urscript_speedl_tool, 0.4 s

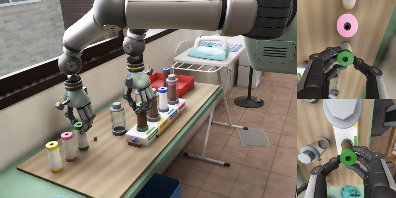R -61 460 992, 0 100 -1, 87 -1 -49, 25, tips 0 -18 142, 23 23 146, 0 25 146, -23 4 140. L -273 498 946, 0 100 0, -87 0 49, 25, tips 0 18 143, 23 -22 147, 0 -24 147, -23 -5 141. Base. Camera 1424, -2 39 92, 100 6 0

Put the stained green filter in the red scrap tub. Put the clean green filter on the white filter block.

speedl(in_tool([0.000, 0.002, -0.136, 0.00, 0.00, 0.00]), a=5) # right
rq_move(234) # right
set_thumb([0.000, 0.000, 0.000]) # right
set_index([0.000, 0.000, 0.000]) # right
set_middle([0.000, 0.000, 0.000]) # right
set_ring([0.000, 0.000, 0.000]) # right
speedl(in_tool([0.001, 0.000, -0.162, 0.00, 0.00, 0.00]), a=5) # left
rq_move(236) # left
set_thumb([0.000, -0.004, -0.005]) # left
set_index([0.000, 0.005, -0.003]) # left
set_middle([0.000, 0.002, -0.001]) # left
set_ring([0.000, 0.000, 0.000]) # left
set_base([0.000, 0.000, 0.000])
